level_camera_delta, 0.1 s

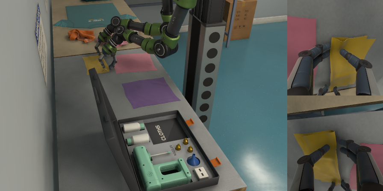R -279 857 1795, -18 98 -5, 94 19 28, 23, tips 0 -22 145, 12 17 146, -12 19 146. L -230 858 1613, -18 98 -5, -94 -19 -27, 23, tips 0 20 145, 12 -19 146, -12 -21 146. Base. Camera 884, 0 56 83, 100 0 0

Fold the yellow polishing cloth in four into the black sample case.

R500500500500500500508t500497501i500507501m500504500 L500500500500500500508t500505500i500497500m500498500 B500500500
